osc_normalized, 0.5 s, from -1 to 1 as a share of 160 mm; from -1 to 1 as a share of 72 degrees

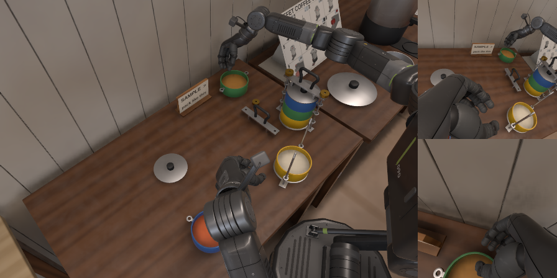R 627 -486 79, 3 55 -83, 79 -53 -32, 26, tips 15 27 124, 21 67 125, 4 67 125, -12 68 122, -28 70 109. L 424 73 271, -53 -54 -66, -80 57 17, 21, tips 15 -29 124, 21 -64 125, 4 -65 125, -13 -65 121, -28 -68 109. Base. Camera 423 439 883, 17 -56 -81, -96 -28 -1

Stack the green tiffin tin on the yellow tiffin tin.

[-0.003, -0.014, -0.195, 0.001, 0.001, -0.021, 0.47, 0.000, 0.000, 0.000, 0.000, 0.000, 0.000, 0.000, 0.000, 0.000, 0.000, 0.000, 0.000, 0.000, 0.000, 0.000, 0.000, 0.000, 0.000, 0.000, 0.000, 0.000, 0.57, 0.000, 0.000, 0.000, 0.000, 0.000, 0.000, 0.000, 0.000, 0.000, 0.000, 0.000, 0.000, 0.000, 0.000, 0.000, 0.000, 0.000, 0.000]
